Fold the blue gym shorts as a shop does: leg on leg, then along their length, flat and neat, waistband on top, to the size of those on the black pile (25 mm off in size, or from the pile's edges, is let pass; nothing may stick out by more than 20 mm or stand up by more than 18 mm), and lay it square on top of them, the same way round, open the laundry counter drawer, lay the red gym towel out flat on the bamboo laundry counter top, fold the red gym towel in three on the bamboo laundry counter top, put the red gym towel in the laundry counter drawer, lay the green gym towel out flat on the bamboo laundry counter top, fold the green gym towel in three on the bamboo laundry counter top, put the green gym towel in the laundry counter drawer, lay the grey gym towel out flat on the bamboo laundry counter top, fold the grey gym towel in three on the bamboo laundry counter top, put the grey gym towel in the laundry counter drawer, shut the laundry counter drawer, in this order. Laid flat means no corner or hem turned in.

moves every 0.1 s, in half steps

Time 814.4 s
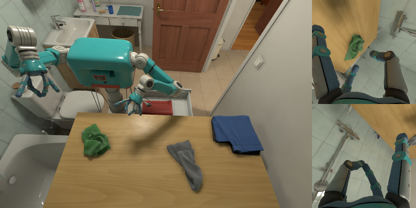C555 R395619343525567430596476511000t500493622i587500616m500503622r409500613e333634398 L464698374448559439549463421040t500527623i596500608m500473623r404500609e544710432

Ri501500499 E500551
Ri502500498 E500581
E500597
Ri499500500 E500592
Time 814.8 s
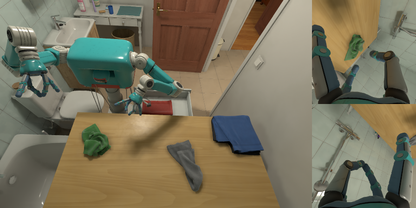C555 R395619343525567430596476511000t500493622i588500615m500503622r409500613e333634398 L464698374448559439549463421040t500527623i596500608m500473623r404500609e544710432

Ri498500501m500496498 E500567
hold
hold
hold
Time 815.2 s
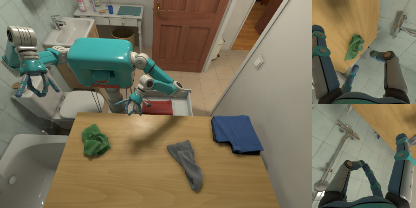C555 R395619343525567430596476511000t500493622i587500616m500503622r409500613e333634398 L464698374448559439549463421040t500527623i596500608m500473623r404500609e544710432

hold
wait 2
R498500504 L498498500t500501500m500499500
R486508506t500500499i501500500m500500499e478506501 L492502498502502496500t500507500m500493500
R474518509500498500500t500490501i505500497m500511501r497500497 L484508494506504492500
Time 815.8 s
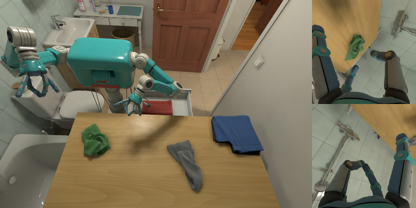C555 R393620344525567430596476511000t500492622i588500615m500504622r409500613e331635398 L463699373448561440548463421047t500530623i596500608m500470623r404500609e543710430

R466526511500496500500t500481501i508500494m500522501 L478510493506504488500
R464530511500494500500t500480501i508500494m500524501r497500497 L476512495506504486500
R464530513500494500500t500487500m500517501r496500497 L474512495508504486500
R462532515500494500500t500495500m500509500 L472514495508506486500
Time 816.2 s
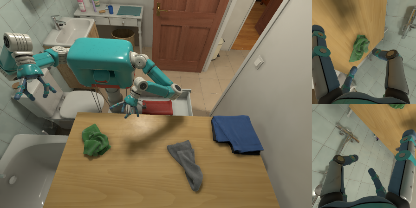C555 R385627346528567431596476515040t500472623i595500609m500526623r409500613e321641398 L458702372453569445541463417054t500534623i596500608m500466623r404500609e540706422

R458536513500496500500r497500497 L470516497508506484500
R458538513500496500500r497500497 L466516497510506484500
R458538515500494500500t500501500r497500497 L464518497510506484500
R456540515500492500500m500499500r494500495 L462520497509506482500
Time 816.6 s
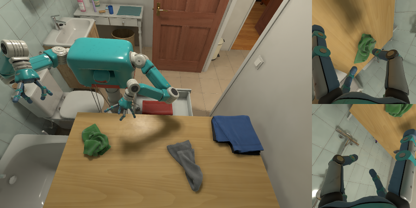C555 R376636349531566432595476519042t500472623i596500609m500528623r408500612e310649399 L450707371460578453532464413054t500534623i596500608m500466623r404500609e532704412

R455542517502494500500 L460520499509506482500
R453544517502494500500r497500497 L458522499509508482500
R455546517500494500500r498500498 L458524499509508482500
R455548517500492500500 L454524501509508482500
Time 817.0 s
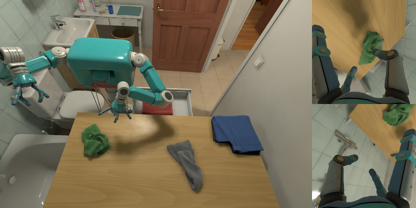C555 R366647352534567434594475523041t500473623i596500609m500527623r406500610e298659403 L441713370469587461522466408054t500534623i596500608m500466623r404500609e522702402

R453548517500488502500r497500497 L450524503510508484500e453476461
R453548517500482506500 L448524506510508486500e455472465
R453548517498480506500 L444526510510508488500e447488470
R453550519498480506500 L438528514508508490500e439484470
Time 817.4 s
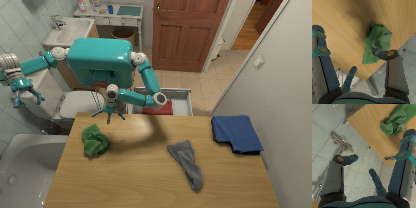C555 R355658356540567438591478536041t500473623i596500609m500527623r406500610e286669412 L429720372477592469513471405054t500534623i596500608m500466623r404500609e510698394

R453552519498480506500 L436528516508510488500e443480472
R455548519498480506500 L436526516510510488500e435486476
R457550519500480506500 L437528518510508488500
R457550517500480506500 L439530518510508488500
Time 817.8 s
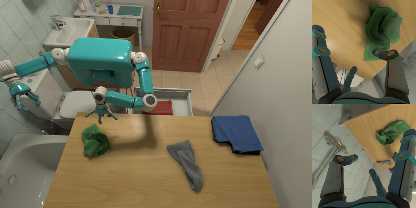C555 R345670359547569444585483549041t500473623i596500609m500527623r406500610e277678423 L415727376484596477504477403054t500534623i596500608m500466623r404500609e496695389

R456550515498482506500 L442530516510508490500
R460550515498482506500 L446530514508508490500
R464550515500482506500 L452530511508508490500
R466550515500482506500 L458530509508508490500
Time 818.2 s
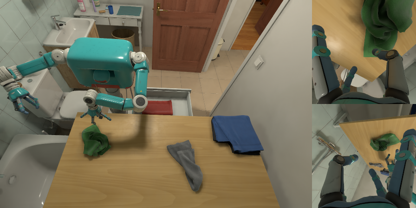C555 R337682362551570450578486561041t500473623i596500609m500527623r406500610e271686433 L404734378491598484496484401054t500534623i596500608m500466623r404500609e481696387

R468548513498482504500 L466532505508508492500
R472548511498484502500 L472532503506508494500
R476546511500486502500 L476530499506506494500
R476546509502486502500 L480530497504506496500
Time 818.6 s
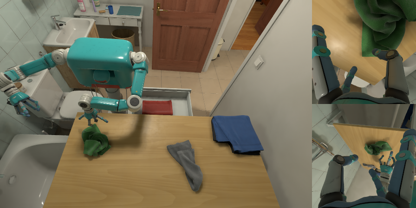C555 R331693365555571456571488570041t500473623i596500609m500527623r406500610e269692441 L398741378496599490490489401054t500534623i596500608m500466623r404500609e473697388

R478544509500486500500 L482530497504506498500
R482542509500486500500 L486530496504504498500
R484540506500488500500 L488528494504504496500
R488534504500490500500 L490524494
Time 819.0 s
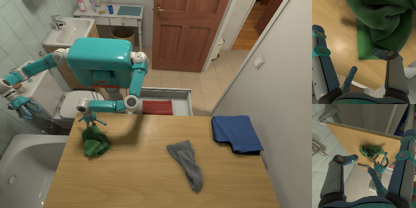C555 R327702366560570461563488576041t500473623i596500609m500527623r406500610e269698445 L395748377499600493486493401054t500534623i596500608m500466623r404500609e468699390

R492520504 L496512498502502498500
L500502500
hold
hold
L498504504
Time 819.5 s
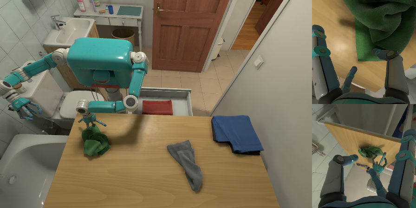C555 R326704366560570462562488577041t500473623i596500609m500527623r406500610e269700446 L395750377499600494485493401054t500534623i596500608m500466623r404500609e467700390

L500510504
L500514504
L500514504
L500514504
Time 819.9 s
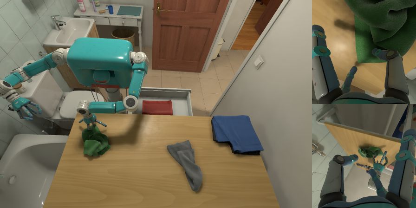C555 R326704366560570462562488577041t500473623i596500609m500527623r406500610e269700446 L394753377499600494485494401054t500534623i596500608m500466623r404500609e467701391

L500512502
L500506502500502502500
hold
L500498502500500500500
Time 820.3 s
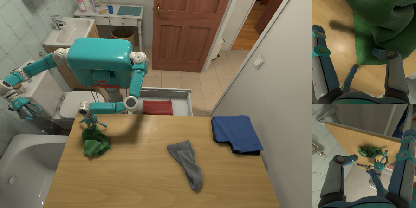C555 R326704366560570462562488577041t500473623i596500609m500527623r406500610e269700446 L394755378498600494485493401054t500534623i596500608m500466623r404500609e468702391

hold
hold
L502498500
L502502500
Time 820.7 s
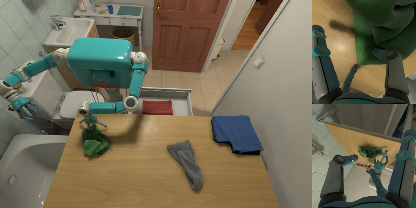C555 R326704366560570462562488577041t500473623i596500609m500527623r406500610e269700446 L394755378498600494485494401054t500534623i596500608m500466623r404500609e467702391

L500504500
L500504502
L500504502
L500504500
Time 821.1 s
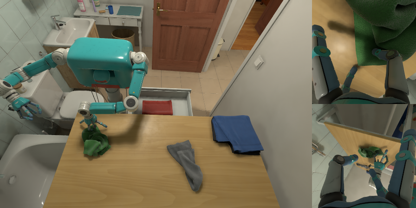C555 R326704366560570462562488577041t500473623i596500609m500527623r406500610e269700446 L395756378498600494485494401054t500534623i596500608m500467623r404500609e467703391

hold
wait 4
Lt500495500m500504501
hold
Lt500495500
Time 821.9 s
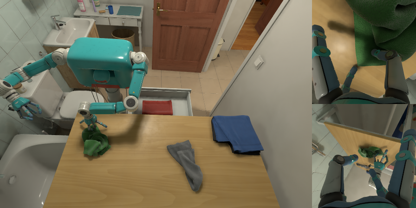C555 R326704366560570462562488577041t500473623i596500609m500527623r406500610e269700446 L395756378499600494485494401052t500532623i596500608m500467623r404500609e467703391

Lt500495500m500505500
Lt500495500m500505500
L500502500t500495500
L500502500t500495500m500505500
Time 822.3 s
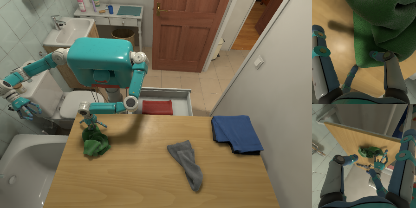C555 R326704366560570462562488577041t500473623i596500609m500527623r406500610e269700446 L394756378498600494485494401042t500525623i596500608m500470623r404500609e467703391

Lt500495500
L500504500t500495500m500504500
Lt500495500m500504500
Lt500495500
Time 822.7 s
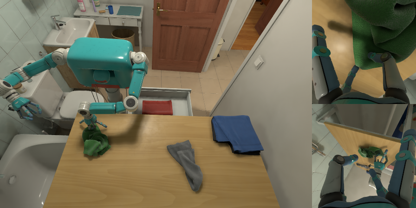C555 R326704366560570462562488577041t500473623i596500609m500527623r406500610e269700446 L394756378498600494485494401034t500520623i596500608m500473623r404500609e467703391

Lt500495500m500504501
Lt500494500m500504501
Lt500494500
Lt500494500m500505500
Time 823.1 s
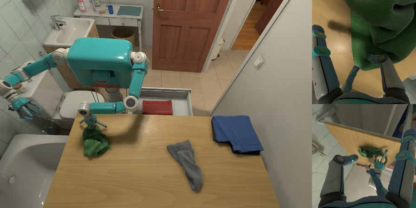C555 R326704366560570462562488577041t500473623i596500609m500527623r406500610e269700446 L394756378498600494485493401024t500515624i596500608m500477623r404500609e467703391

Lt500494500m500505500
Lt500494500m500505500
Lt500500499m500505500
Lm500505500
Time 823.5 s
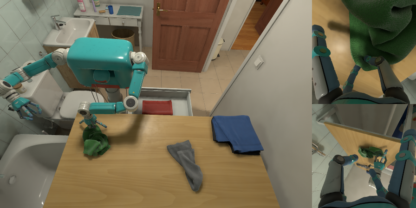C555 R326704366560570462562488577041t500473623i596500609m500527623r406500610e269700446 L394756377498600493485493401014t500509624i596500608m500482623r404500609e467703391

L502504504m500506500
Lm500505500
Lm500505500
Lt500501501m500505500
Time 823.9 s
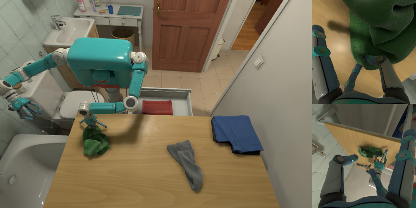C555 R326704366560570462562488577041t500473623i596500609m500527623r406500610e269700446 L394756378498600493485493401010t500511622i596500608m500488623r404500609e467703391

L502504502m500505500
Lm500505500
Lm500505500
Lm500506500
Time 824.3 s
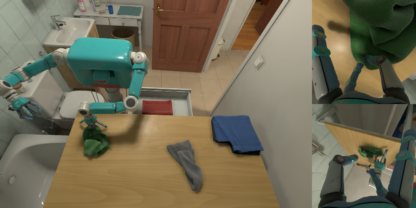C555 R326704366560570462562488577041t500473623i596500609m500527623r406500610e269700446 L394756378498600493485493401006t500512623i596500608m500492624r404500609e467703391

Lm500507501
Lm500507501
Lt500499500m500508500
Lt500487493i498500502m500517487r502500502
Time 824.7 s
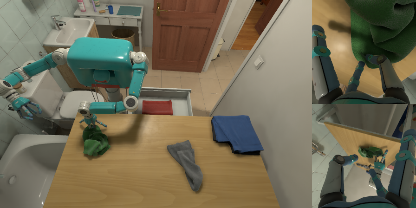C555 R326704367560570462562488577041t500473623i596500609m500527623r406500610e269700446 L394755378498600494485493401003t500514624i596500608m500497626r404500609e467703391

L502506496t500477485i496500503m500530473r504500504
L502504498t500470478i495500504m500537460r505500504
Lt500472480i495500504m500538462r505500504
L502502500i495500504r505500504
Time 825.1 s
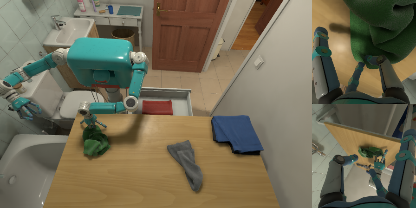C555 R326704366560570462562488577041t500473623i596500609m500527623r406500610e269700446 L394755378498600494485493401001t500511623i592500612m500497625r409500613e467703391

Li495500504r505500504
L502504500i494500504r506500504
Li494500504r506500504
Li494500504
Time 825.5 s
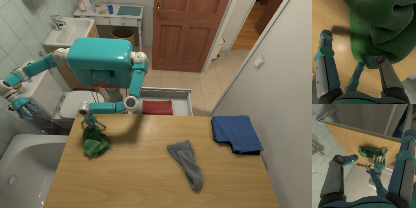C555 R326704366560570462562488577041t500473623i596500609m500527623r406500610e269700446 L394755378498600494485493401001t500511623i586500616m500497625r415500617e467703391

Li494500503r505500503
Li494500503
Li495500503
Li495500502r502500501
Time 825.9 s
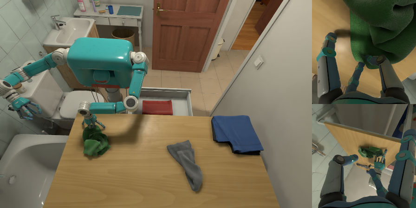C555 R326704366560570462562488577041t500473623i596500609m500527623r406500610e269700446 L394755378498600494485493401001t500511623i579500620m500497625r419500620e467703391

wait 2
Lr501500501
Lr501500501
Lr501500500
Lr498500499
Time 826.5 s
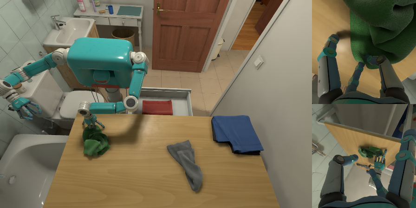C555 R326704366560570462562488577041t500473623i596500609m500527623r406500610e269700446 L394755378498600494485493401001t500511623i575500622m500497625r421500621e467703391

Lr498500499
Lr500500499
Lr499500499
Lr499500499
Lr502500501
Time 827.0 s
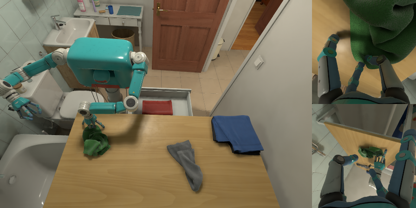C555 R326704366560570462562488577041t500473623i596500609m500527623r406500610e269700446 L394755378498600494485493401001t500511623i575500622m500497625r421500620e467703391

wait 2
Lr502500501 E500491
E500467
E500436
Lr501500500 E500411
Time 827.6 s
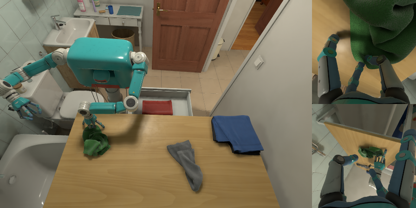C555 R326704366560570462562488577041t500473623i596500609m500527623r406500610e269700446 L394755378498600494485493401001t500511623i575500622m500497625r423500621e467703391

E500404
Lr501500500 E500420
Lr501500500
hold
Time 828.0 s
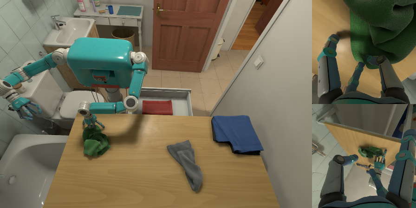C555 R326704366560570462562488577041t500473623i596500609m500527623r406500610e269700446 L394755378498600494485493401001t500511623i575500622m500497625r424500622e467703391

hold
hold
hold
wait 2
L502490498
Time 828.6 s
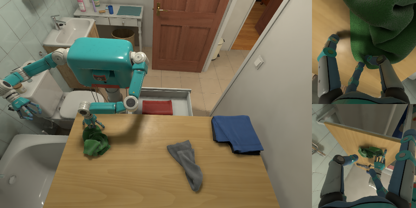C555 R326704366560570462562488577041t500473623i596500609m500527623r406500610e269700446 L394755378498600494485494401001t500511623i575500622m500497625r425500622e467703391

L502476498498500498500
L502464498
L502460498498498500500
L502460498498498500500
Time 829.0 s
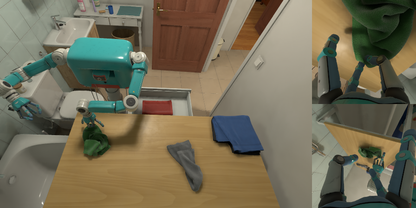C555 R326704366560570462562488577041t500473623i596500609m500527623r406500610e269700446 L395749377499600492485492401001t500511623i575500622m500497625r425500622e468699390

L504458496496500500500
L504456494
L504454494496500502500
L504454494494500502500
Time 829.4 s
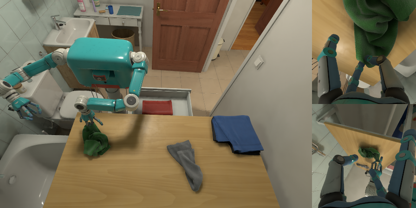C555 R326704366560570462562488577041t500473623i596500609m500527623r406500610e269700446 L396739375498599489486489402001t500511623i575500622m500497625r425500622e469695388

L506452492494500502500
L508450490494500502500
L508450490494500502500
L508450490494500502500e510466492
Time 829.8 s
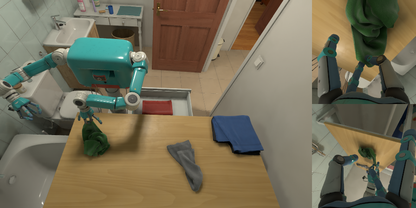C555 R326704366560570462562488577041t500473623i596500609m500527623r406500610e269700446 L397729373496599485486485402001t500511623i575500622m500497625r425500622e470689386

L510448486494500502500e514452490
L510446484492500502500
L510444486492500502500
L510444486494500502500
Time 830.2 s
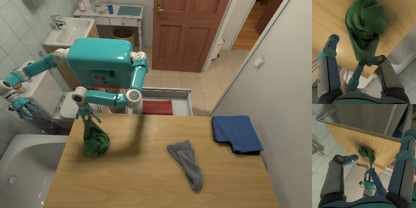C555 R326704366560570462562488577041t500473623i596500609m500527623r406500610e269700446 L399717369495598480486479403001t500511623i575500622m500497625r425500622e473680385

L512446484494500502500
L512444484492500502500e516450498
L512442484492500502500e518446499
Re500498500 L512442484492500502500e514456500
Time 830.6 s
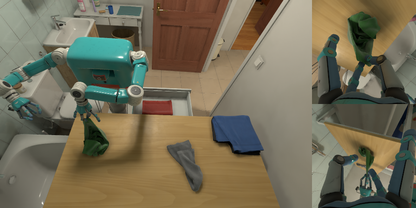C555 R326704366560570462562488577041t500473623i596500609m500527623r406500610e269699446 L402705365493596474486474405001t500512623i575500622m500497625r425500622e476670384

L512442486494500502500
L512444486494500502500
L512438486492500504500
L514442490490500504500
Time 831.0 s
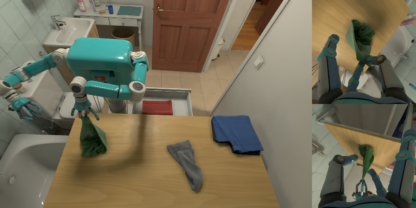C555 R326704366560570462562488577041t500473623i596500609m500527623r406500610e269699446 L404693361491595469487468406001t500512623i575500622m500497625r425500622e478663385

L514440488488500504500
L512440488488500504500
L514442488490500504500
L516442488490500504500m500538463
